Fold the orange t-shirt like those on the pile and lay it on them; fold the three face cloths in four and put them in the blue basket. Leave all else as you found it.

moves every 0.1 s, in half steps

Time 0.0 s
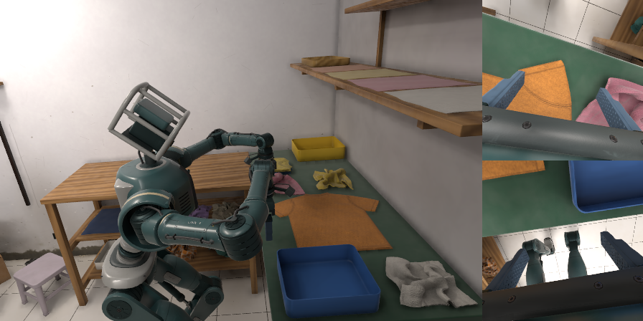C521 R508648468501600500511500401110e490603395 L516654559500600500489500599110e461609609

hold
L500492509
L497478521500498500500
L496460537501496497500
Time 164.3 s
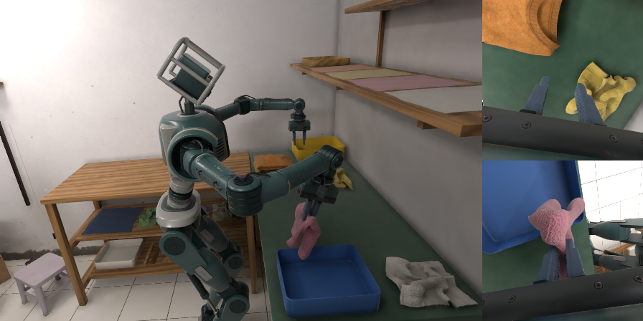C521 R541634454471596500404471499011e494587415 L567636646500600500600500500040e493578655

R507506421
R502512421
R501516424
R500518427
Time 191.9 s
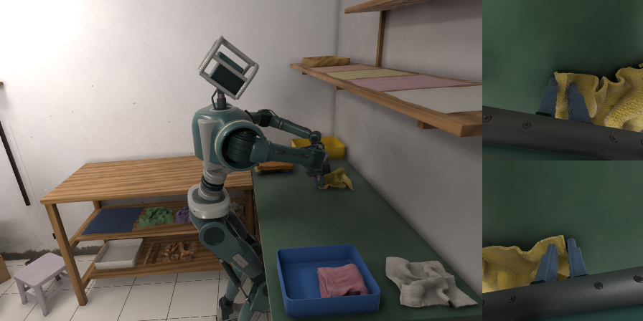C521 R585679599509600501401509490016e561610527 L593680640508600496590491457015e522599663

R502506499498500501495 L500508500501500502496
R504506500 L502510499
R506508499501500502494 L502510499499500503494
R508508498500500500494 L504508498498500501495
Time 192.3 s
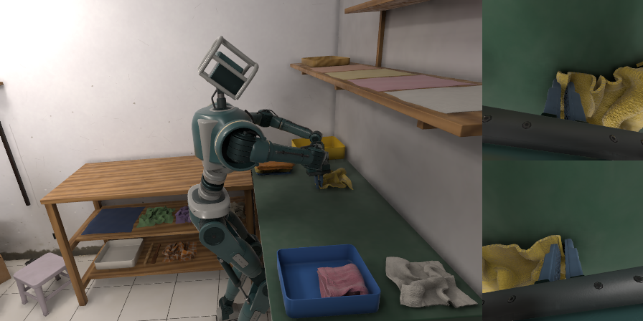C521 R585679599508600502401508490007e560610527 L594680640508600496590491457005e523600662

R509508496 L502510499501500502500
hold
hold
L503510501500500500490
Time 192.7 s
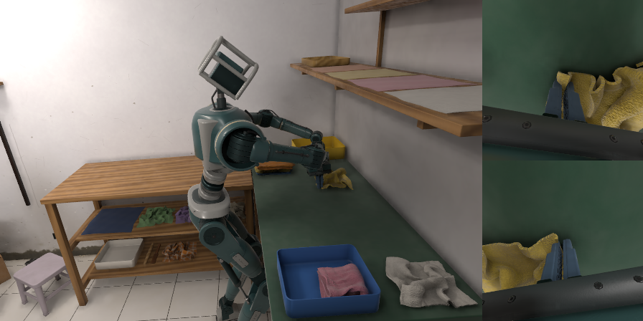C521 R586679599509600501401509490005e560609528 L594680640507600496590492457005e523600661

hold
hold
hold
hold
R504502494498506501500 L500502500500496500500
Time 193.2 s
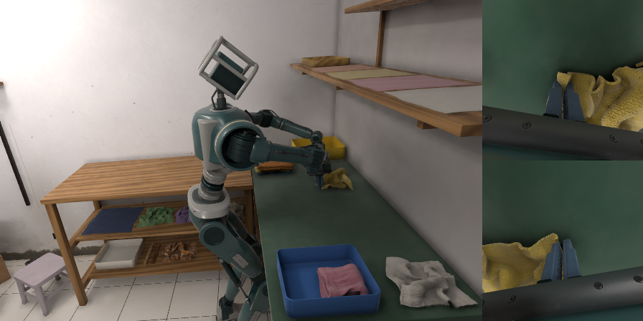C521 R586679599509600501401509490005e560609528 L594680640507600496590492457005e523600661

R504492494498510501500 L500492500500492500500
R500480496498512501500 L501478502500490500500
R496468497500512500500 L499466503500490500500
R496464497500512500500 L496462502500490500500
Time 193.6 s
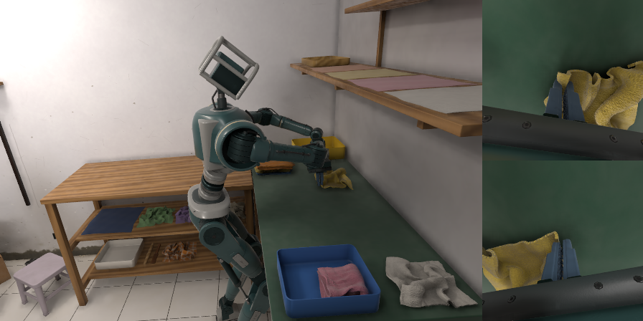C521 R586674598508600500400508499004e562607527 L594675640508600497593492463005e522597663

R499464498498510501500 L496464502500490500500
R498464496499510503500 L496464502501488502500
R497464493501510502500 L496464500499488503500
R499464489500508500500 L496464497498488501500e498476505
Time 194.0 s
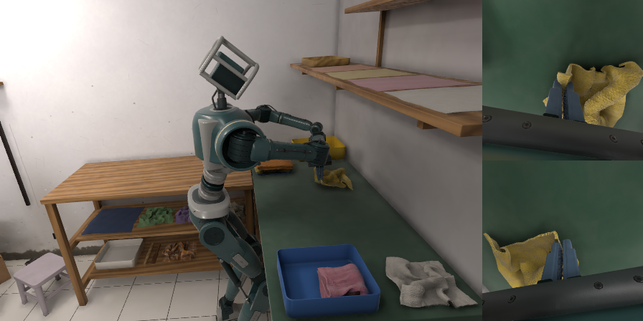C521 R586666597507600499400507507004e563604525 L593667640507600497595492471005e521594665

R499464489498508501500 L496466497500488500500
R498466492499508503500 L496466500501486502500
R498466492501508502500 L494466501501486502500
R499464489501508502500 L496464500501488502500
